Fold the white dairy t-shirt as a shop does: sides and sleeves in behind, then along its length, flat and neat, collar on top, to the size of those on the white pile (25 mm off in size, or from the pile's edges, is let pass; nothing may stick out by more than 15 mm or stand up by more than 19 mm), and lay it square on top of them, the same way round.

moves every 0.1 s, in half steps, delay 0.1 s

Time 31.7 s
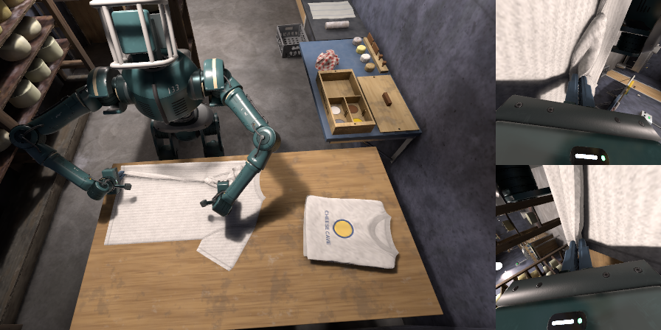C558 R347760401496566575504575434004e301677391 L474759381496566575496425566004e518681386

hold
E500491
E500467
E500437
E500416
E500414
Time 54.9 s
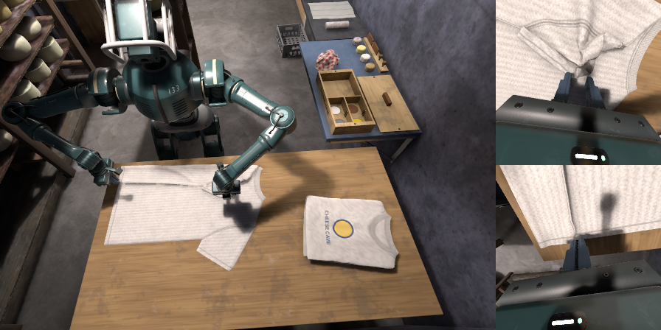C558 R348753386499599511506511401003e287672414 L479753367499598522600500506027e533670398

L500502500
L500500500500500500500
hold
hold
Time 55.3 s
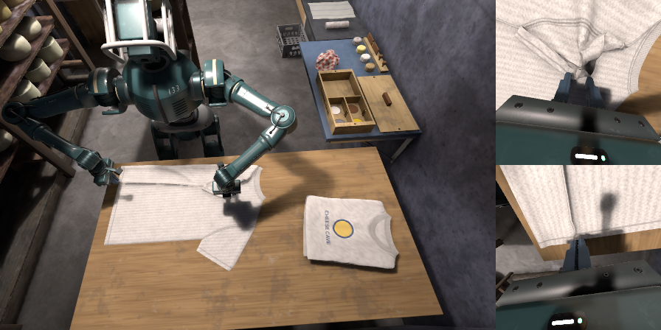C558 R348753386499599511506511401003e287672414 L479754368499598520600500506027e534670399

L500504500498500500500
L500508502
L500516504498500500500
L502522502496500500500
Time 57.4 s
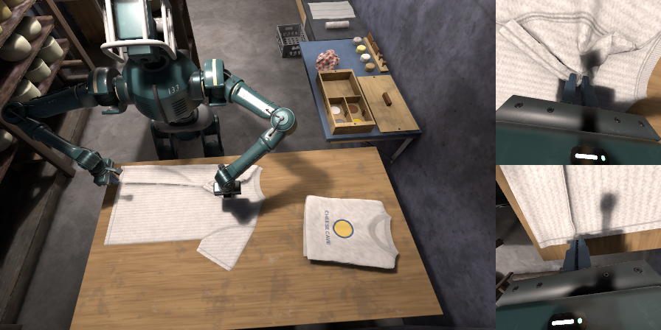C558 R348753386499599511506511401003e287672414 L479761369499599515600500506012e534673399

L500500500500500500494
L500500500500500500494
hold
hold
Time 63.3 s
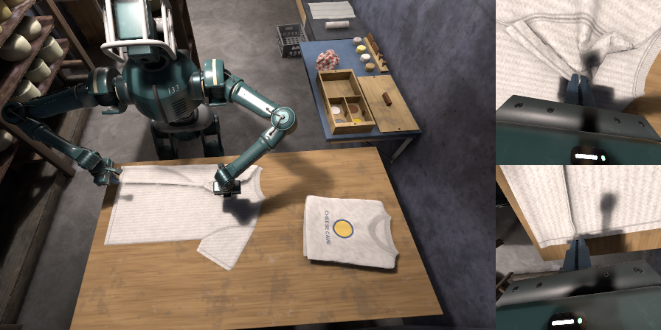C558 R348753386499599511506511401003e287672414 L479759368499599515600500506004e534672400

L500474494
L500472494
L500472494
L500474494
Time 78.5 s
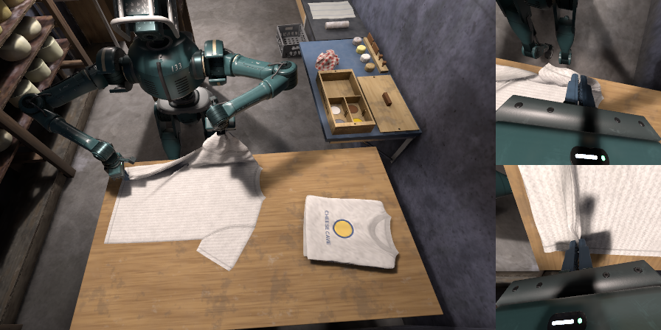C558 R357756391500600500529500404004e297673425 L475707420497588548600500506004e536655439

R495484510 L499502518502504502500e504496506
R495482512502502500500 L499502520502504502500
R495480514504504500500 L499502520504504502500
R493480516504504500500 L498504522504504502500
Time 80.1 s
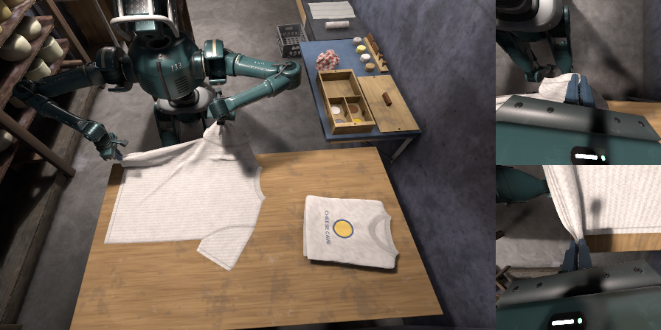C558 R351742411499599511515511402004e288668439 L473713443496581558599511492004e542661446

R490506535506504502500 L500516528504506504500
R490508531504504502500 L500516526506506504500
R492510530504506500500 L498516524506506504500
R492512530506506500500 L498516522504506502500
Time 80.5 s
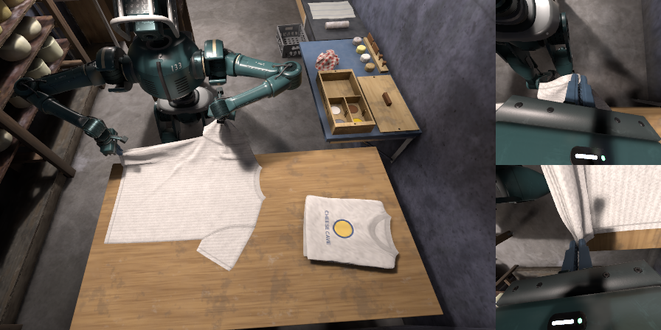C558 R349743419498599515512515402004e286670445 L473717449496579561598514488004e542662448

R492512526 L499516520502504502500
R492512522504504500500 L499514518504504504500
R493512520 L499514516504504504500
R495512518502504500500 L499512514502504502500
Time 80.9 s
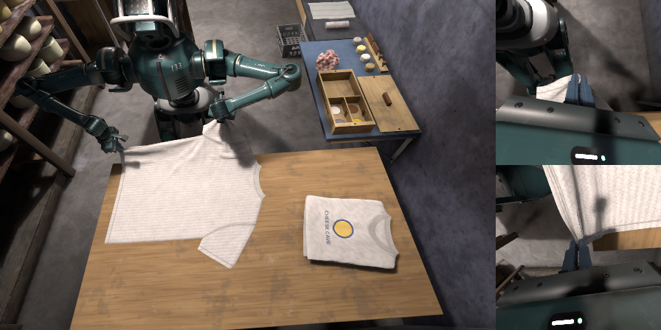C558 R347745424499598518508518402004e285671448 L473720454496578563597517485004e543664448

R495512514 L499510512502502502500
R495510510502502502500 L499508510502502502500
L500506506
R500502502
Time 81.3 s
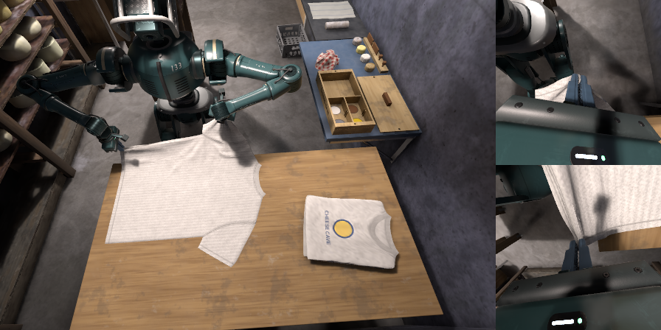C558 R346748428499598519506519402004e284672451 L473723456496576564597519483004e543666448

R500500500
hold
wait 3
R500500498
hold
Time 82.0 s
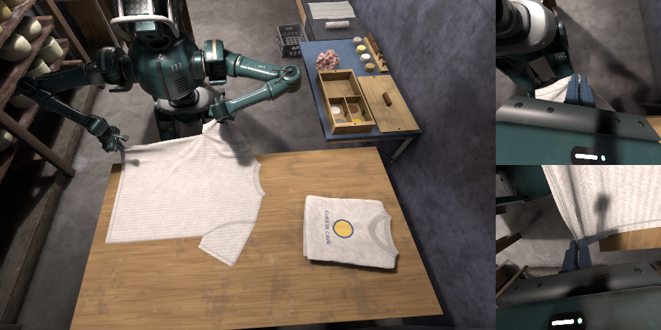C558 R346748428498598520506520402004e284672450 L472723457496576564597519483004e543666448

hold
hold
R500498498502500500500 L500494494
R500496494504500500500 L501490486
R501496492504500500500 L501488480500502500500
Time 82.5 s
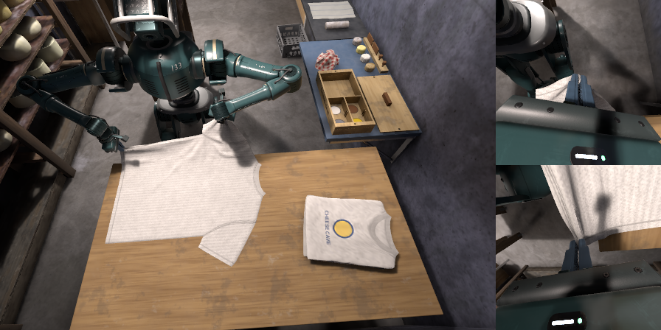C558 R346748427498598521506521402004e284672450 L473722456496576564597519483004e543666448

R501496492504500500500 L502488478500502502500
R501494490506500500500 L502486476500502502500
R501494488506500500500 L502486472
R501494488506500500500 L502486468500502500500e491486485
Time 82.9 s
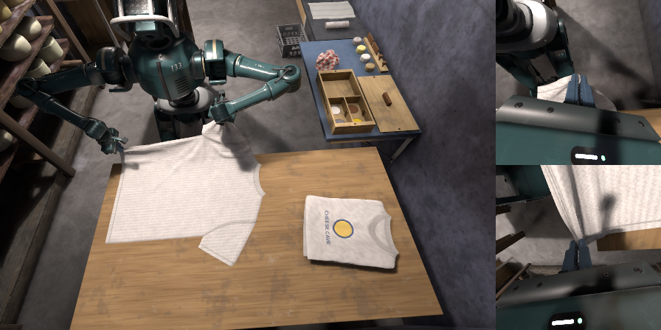C558 R346746425498597524506524403004e285671447 L473719451496577564596520482004e542665447

R501494486506500500500 L502486466502502502500e493486487
R501494486508500501500 L502488464500502502500
R501496486508500501500e505494480 L503488462500502502500
R499496484508500501500e508492478 L501488458500504502500
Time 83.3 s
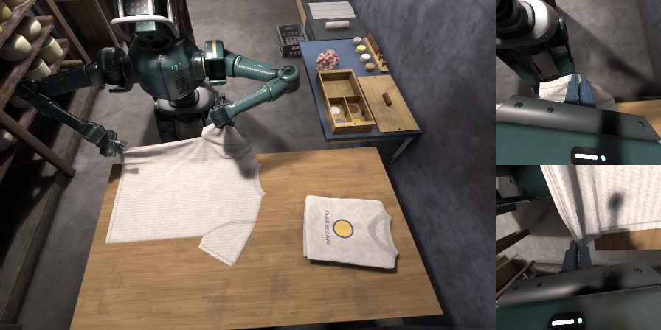C558 R346745422498596529506529405004e286671444 L473716443496576564596521481004e540662444

R499496482508500501500e510494477 L501490454
R501498480508500501500e512496477 L503492452500502502500
R501498480508500501500e512498477 L503494452500502502500
R501500482510500501500e516498477 L503496452500504502500
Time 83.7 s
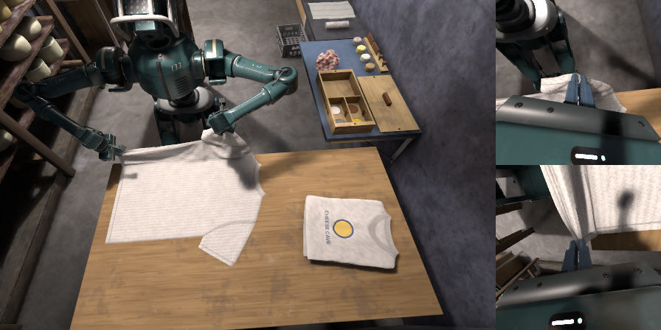C558 R346745418498594535506535407004e289670439 L474714433496576565595523479004e538661439

R501500480510500501500 L501498450500504504500
R502500478510500501500 L502502448
R501502480510500501500 L504506448500502502500
R501504480510500501500 L504508448500504502500
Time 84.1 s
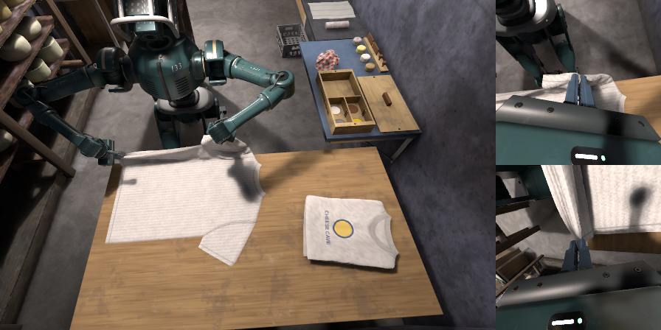C558 R347745414497591542506542410004e292669433 L475714422496576565594525477004e534661434

R501504480508500501500 L501510450498504502500
R501504480508500501500 L501512450498502502500e478500474
R501506482510500501500 L503514452500502502500e478498476
R501508482510500501500 L503518454500504502500
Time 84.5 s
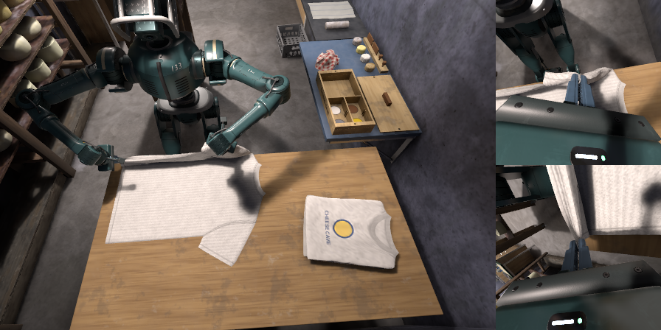C558 R347746409497587548505548413004e295670428 L475716410496576565593526475004e530662429

R501508482508500501500 L501520456
R501506484508498501500 L501520458498502502500
R501508484508498501500 L503522460500502504500
R501510486508500501500 L503524462500502504500
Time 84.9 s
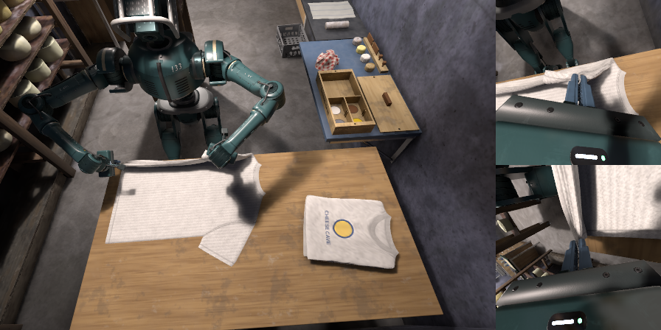C558 R347747406496584554506554416004e299671423 L476721401496576564592528473004e524664423

R501510486508500501500 L502524466500502502500
R501510488508500501500 L500522470
R501508490506500500500 L502522472498502502500
R501508490506500500500 L502522474498504502500
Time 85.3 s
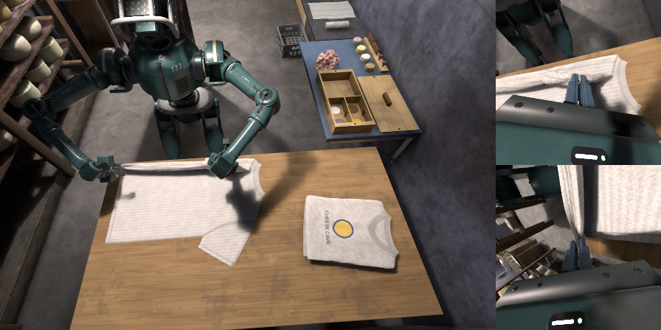C558 R347750403496580559505559420004e302673419 L476726394495576565591530472004e520667419

R501508490506500500500 L500522476
R501508492506500500500 L499520480
R498508494504500500500 L501520484500502502500
R500506494504500500500 L501518486
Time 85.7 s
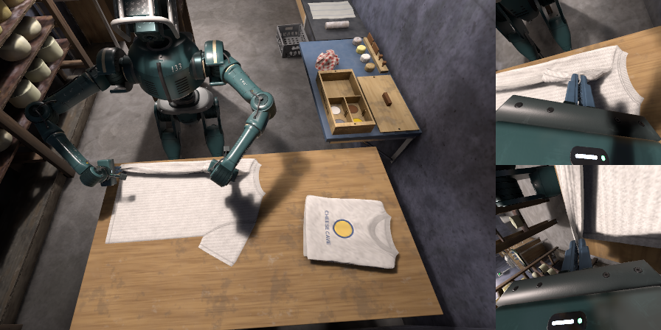C558 R347751401496578563505563422004e305675416 L476730389496576564591530470004e516670416

R500506494 L501514488
R500504498502500500500 L501508492
Re502494498
R500500500
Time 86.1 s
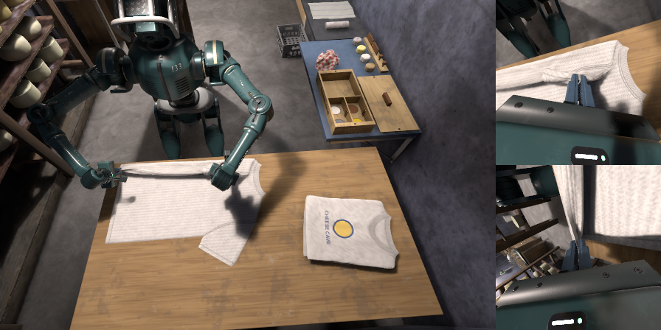C558 R347752400496576564505564424004e307676415 L476733386496576565590531470004e514672415

hold
hold
hold
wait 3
R500500498 L500502496498498500500
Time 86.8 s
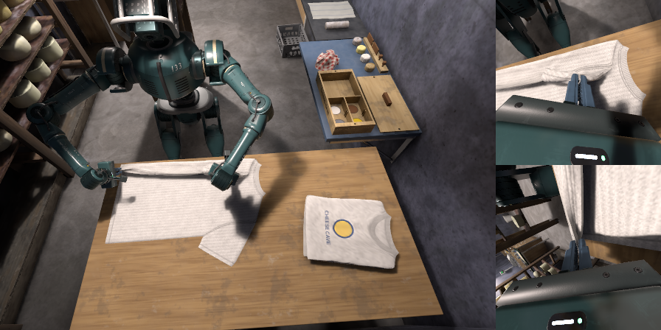C558 R347752400496577564505564424004e307675415 L476733387496576564590531470004e513672415

R500502496502500500500 L501506490
R500504496 L501512484496496498500
R500506496504500500500 L501516482496496496500
R500508494504500500500 L501518480494494496500
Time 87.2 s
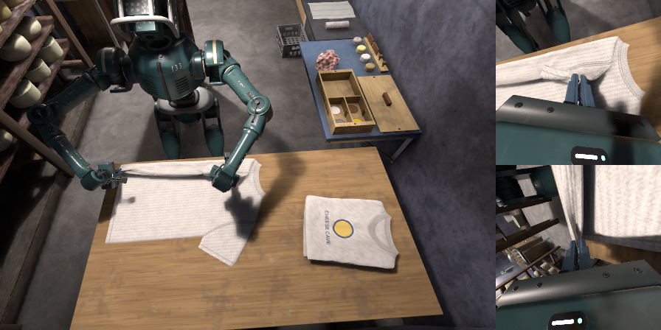C558 R347753399496576565505565424004e308675414 L477735384495578563591529471004e513672414

R500508494504500500500 L502522478492494495500
R502508494504500500500 L502526476492492493500
R503510492506500500500 L500528476492492493500
R501512492506500500500 L500530476492492493500
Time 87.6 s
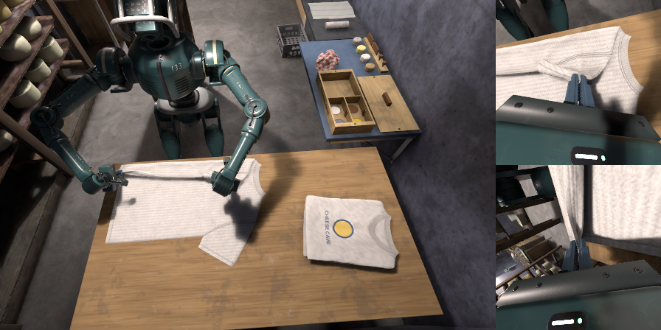C558 R348755398496574568505568427004e310677412 L477740379495581559594524475004e510674413

R500512494504500500500 L502532476490490493500
R500512494504500500500 L502534478490490493500e488508495
R502512494506500500500 L501536480490492493500e486510493
R502514494506498500500 L499536482490492495500e488512493
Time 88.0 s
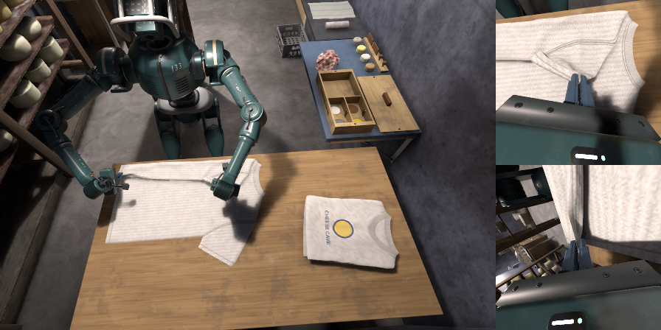C558 R348757396496571570505571429004e313680410 L477747374496585553596517480004e507677411

R500512496504500500500 L499536484490492495500
R500510496504500500500 L501534488492492493500
R500512498504500500500 L501532490494492494500
R500510498504500502500 L501528490494494496500
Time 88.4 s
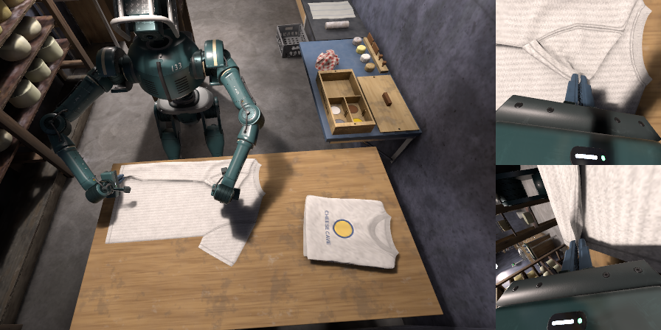C558 R348760395495568573505573432004e317682408 L477755371496588547598512485004e505679411

R500508498504500500500 L501526492494494498500
R500506498 L500520494494496498500
R500506498502500500500 L500514496496496498500
L500508498498498498500
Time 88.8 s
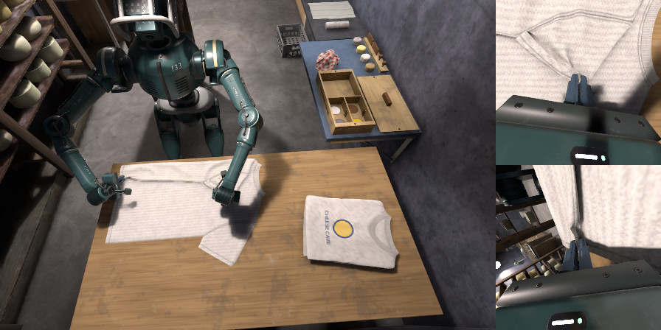C558 R348762395495566575505575434004e319684407 L477760369497590544599509488004e503682410

L500504500
hold
hold
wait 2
R500498504500500500508 L500500500500500500509
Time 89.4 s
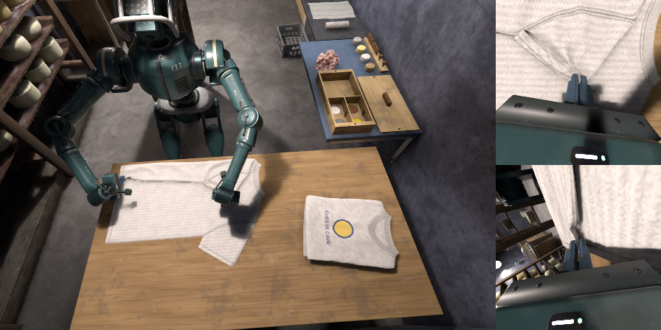C558 R348762395495566575505575434004e319684407 L477760369497590543599509489004e503682410

R500494506500500500516 L500500500500500500518
R500492506
R500494504
hold
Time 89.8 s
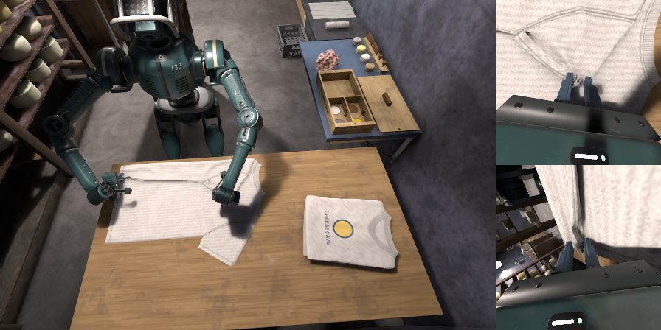C558 R348761396495566575504575434020e318684408 L477760369497590543599509489022e503682410

hold
R500500496 L500496498
R501498490 L500490496
R503498486 L500486494
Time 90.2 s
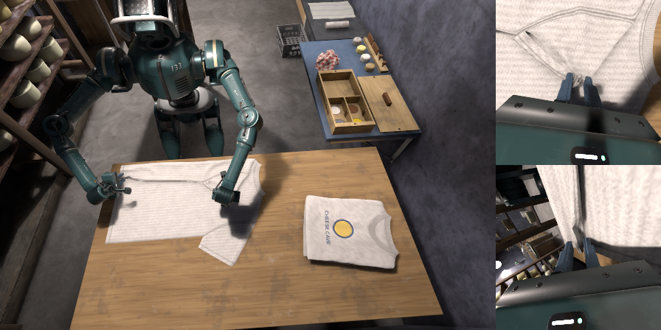C558 R348761395495566575504575434020e318683408 L477760369497590543599509489022e503682410

R503498482 L501482492
R502496478 L501480492
R502494476 L501478492
R502490476 L501478492
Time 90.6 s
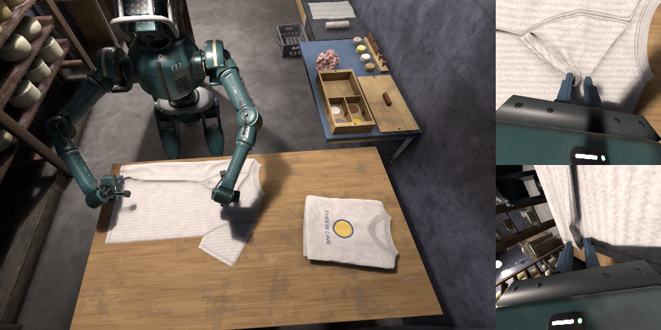C558 R348760391495566575504575434020e321684406 L477756368497590543599509489022e503681410

R502486476 L501478490
R502480476 L501480492
R501478480 L501482492
R501478484 L500484494
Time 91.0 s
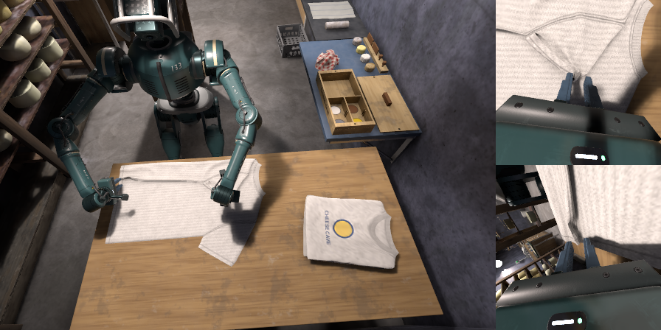C558 R349756386495566575505575434020e324684404 L478751366497590543599509489022e502679409

R501480486 L500488496
R501488492 L500494498
hold
hold
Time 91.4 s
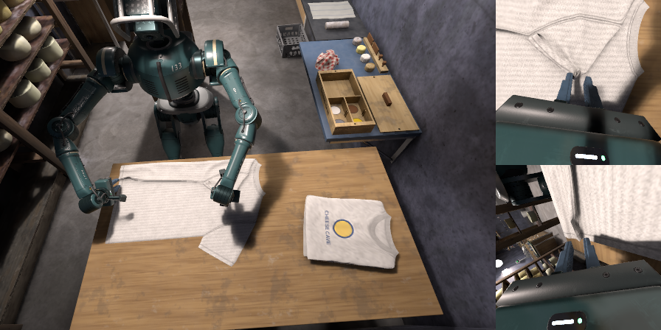C558 R349753384495566575504575434020e326682403 L478749365497590543599509489022e502677409

R497502508486500499480 L500502504492490497478
R497504514474500498500 L499502508484482495500
R497502516468500498500 L499500510480478493500
R497504514468500498500 L499502508480478493500
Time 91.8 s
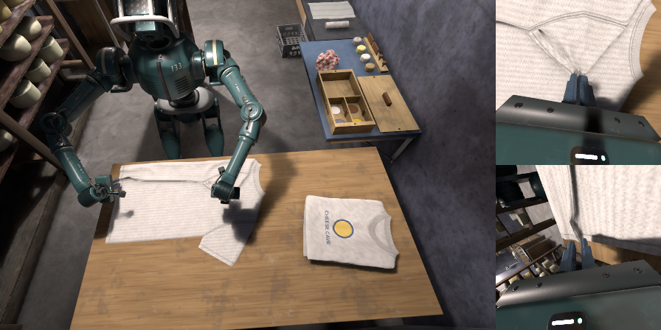C558 R348754386495575566505566425006e320679406 L478749366496593536600505497003e506676411

R497504514468500498500e450470533 L499504508482478495500
R497502514468500498500 L499502508480478495500e537476521
R497500514468500498500 L499500510480478495500
R497502514468500498500 L499498510482478495500
